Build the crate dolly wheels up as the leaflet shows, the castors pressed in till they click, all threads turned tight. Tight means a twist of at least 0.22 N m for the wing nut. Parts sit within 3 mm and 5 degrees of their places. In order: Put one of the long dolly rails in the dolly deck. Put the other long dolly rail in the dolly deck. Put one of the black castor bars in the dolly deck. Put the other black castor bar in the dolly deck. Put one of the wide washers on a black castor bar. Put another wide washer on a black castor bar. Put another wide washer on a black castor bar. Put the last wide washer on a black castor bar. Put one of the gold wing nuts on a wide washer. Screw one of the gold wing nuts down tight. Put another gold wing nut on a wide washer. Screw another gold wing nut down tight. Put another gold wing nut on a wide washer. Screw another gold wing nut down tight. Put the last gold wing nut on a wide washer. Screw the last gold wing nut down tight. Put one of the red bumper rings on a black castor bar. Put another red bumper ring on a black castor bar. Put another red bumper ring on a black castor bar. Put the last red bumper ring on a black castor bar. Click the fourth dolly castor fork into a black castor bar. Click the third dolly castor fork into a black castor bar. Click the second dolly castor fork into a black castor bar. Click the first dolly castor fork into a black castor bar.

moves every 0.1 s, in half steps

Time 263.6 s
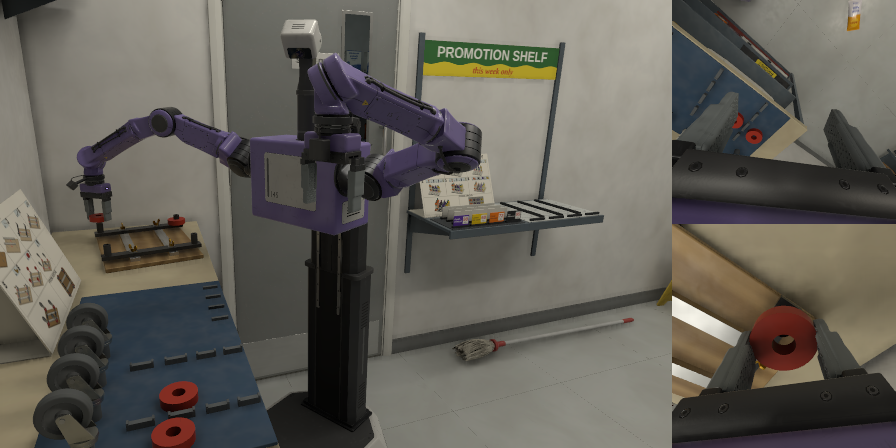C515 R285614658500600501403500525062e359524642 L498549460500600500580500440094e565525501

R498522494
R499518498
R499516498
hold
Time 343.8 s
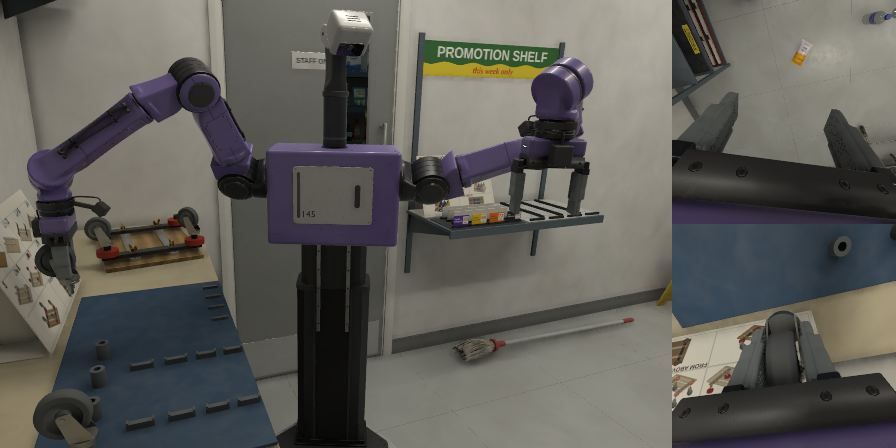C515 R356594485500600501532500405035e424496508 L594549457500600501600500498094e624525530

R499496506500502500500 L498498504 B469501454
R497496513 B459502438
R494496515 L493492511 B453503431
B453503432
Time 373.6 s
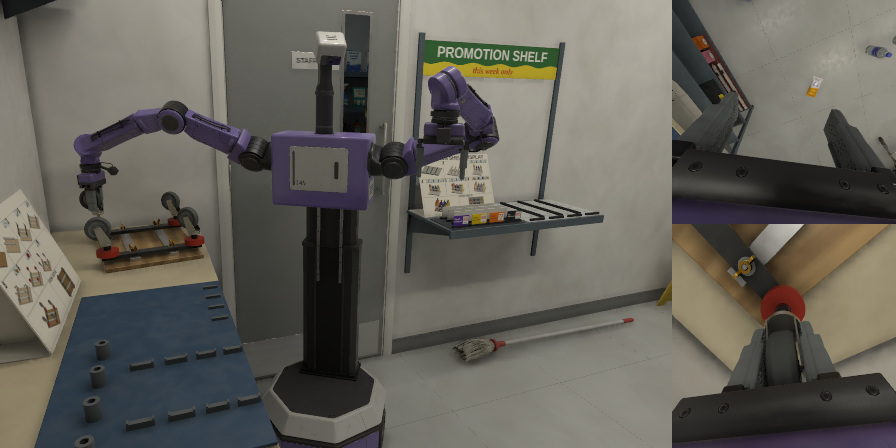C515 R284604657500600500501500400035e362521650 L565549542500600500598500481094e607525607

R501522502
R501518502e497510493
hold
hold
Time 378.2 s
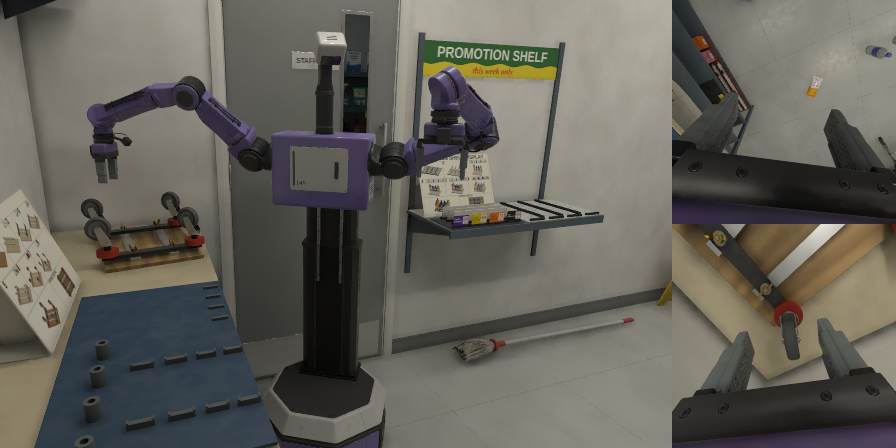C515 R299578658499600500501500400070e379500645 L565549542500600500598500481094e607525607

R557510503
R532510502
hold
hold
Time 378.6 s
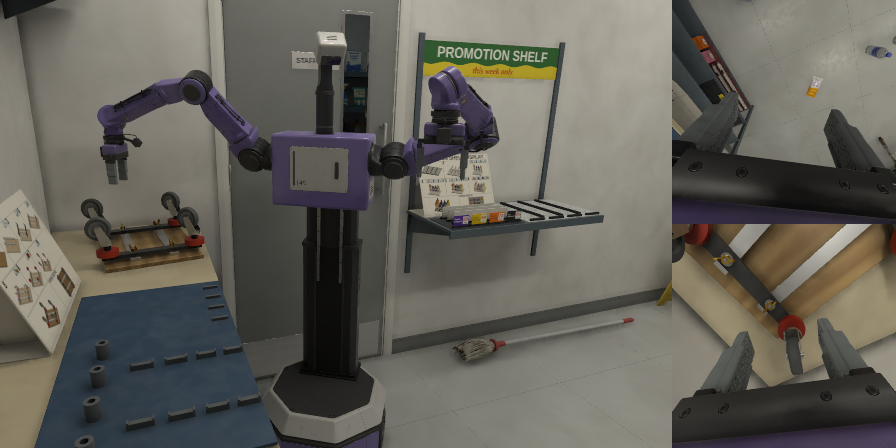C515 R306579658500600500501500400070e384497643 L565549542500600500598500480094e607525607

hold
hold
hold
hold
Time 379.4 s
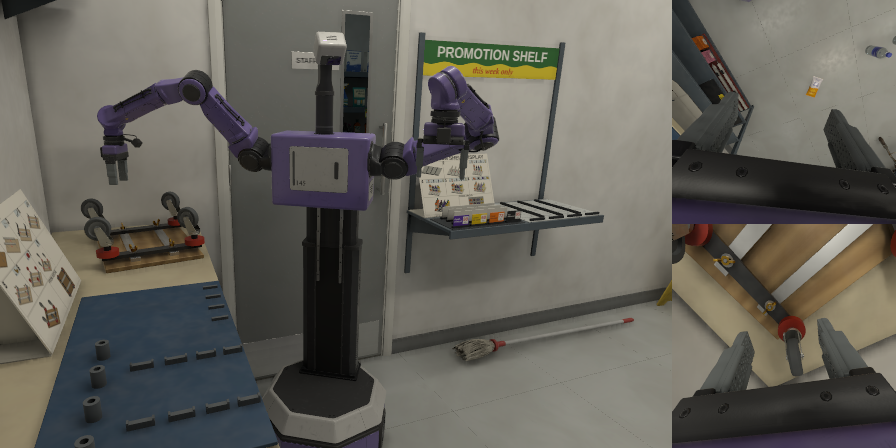C515 R306579658500600500501500400070e384497643 L565549542500600500598500481094e607525607

done
